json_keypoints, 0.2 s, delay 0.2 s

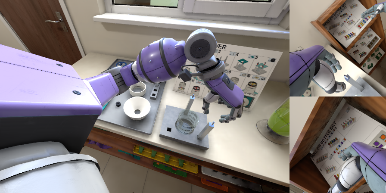R 264 -315 94, 98 21 0, 21 -98 0, 96, tips 15 -12 123, 21 106 124, 4 106 125, -13 107 122. L 459 77 193, 7 -4 -100, -25 97 -6, 33, tips 15 -23 125, 23 -71 125, 7 -72 126, -10 -40 66. Base. Head 50 46. Camera 149 61 498, 45 53 -72, 76 -65 0
{"right": {"points": [146.5, -340.2, 93.8, 251.7, -258.5, 93.7, 275.9, -371.9, 93.7], "thumb": [14.9, -12.1, 123.1], "index": [21.1, 105.7, 124.2], "middle": [4.0, 106.4, 125.3], "ring": [-12.5, 106.7, 121.6]}, "left": {"points": [450.9, 82.2, 312.4, 452.2, 103.1, 191.2, 465.5, 51.4, 194.2], "thumb": [15.2, -22.7, 124.6], "index": [23.2, -70.7, 125.3], "middle": [6.5, -71.6, 125.6], "ring": [-10.2, -40.1, 65.7]}, "base": [0.0, 0.0, 0.000], "head": [0.869, 0.809]}

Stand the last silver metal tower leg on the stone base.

{"right": {"points": [146.4, -339.7, 94.1, 251.7, -258.0, 93.9, 275.9, -371.4, 93.9], "thumb": [14.9, -12.0, 123.1], "index": [21.1, 105.6, 124.2], "middle": [3.9, 106.3, 125.3], "ring": [-12.6, 106.7, 121.6]}, "left": {"points": [478.8, 170.5, 320.1, 475.6, 192.6, 199.1, 493.2, 141.6, 201.4], "thumb": [15.2, -22.2, 125.1], "ring": [-10.2, -40.3, 65.0]}}
